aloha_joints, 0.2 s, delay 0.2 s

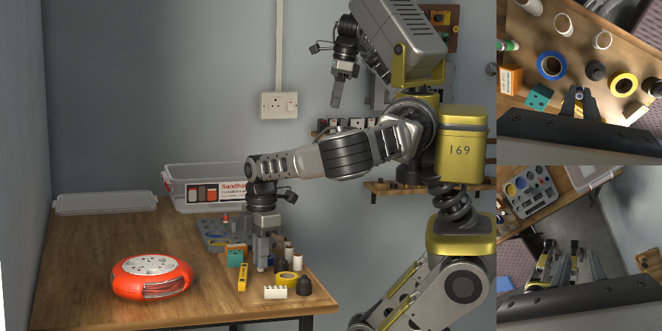R joints 127 57 -77 130 127 -103 66, 269 -181 323, 16 5 -99, 26 -96 -1, 30. L joints 104 78 -121 124 -97 74 -94, 336 325 37, 0 0 -100, -64 77 0, 14. Torso joints 315. Base. Camera -58 1747 594, 28 -93 -23, -96 -29 1
[1.817, 1.358, -2.116, 2.156, -1.697, 1.289, -1.641, 0.13, 2.215, 0.986, -1.347, 2.277, 2.209, -1.796, 1.151, 0.27, 0.315, 0.000, 0.000, 0.000]

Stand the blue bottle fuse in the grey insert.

[1.878, 1.178, -2.091, 2.123, -1.593, 1.310, -1.404, 0.11, 2.213, 0.989, -1.348, 2.279, 2.206, -1.794, 1.150, 0.27, 0.316, 0.000, 0.000, 0.000]
